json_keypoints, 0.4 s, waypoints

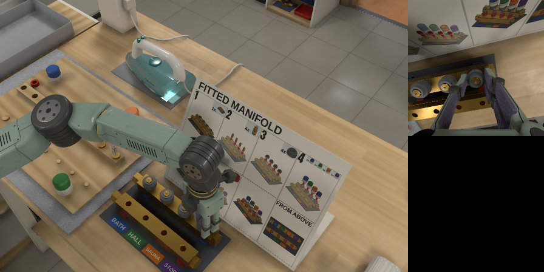R 638 -483 66, 0 0 -100, -23 -97 0, 34. Base. Camera 260 -826 981, 48 43 -76, 65 -76 -1
{"arm": {"points": [638.0, -482.9, 185.8, 644.5, -456.6, 65.9, 632.3, -509.1, 65.8]}, "base": [0.0, 0.0, 0.000]}

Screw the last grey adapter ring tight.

{"arm": {"points": [638.9, -483.4, 185.8, 658.9, -473.8, 65.8, 619.2, -493.3, 65.8]}}
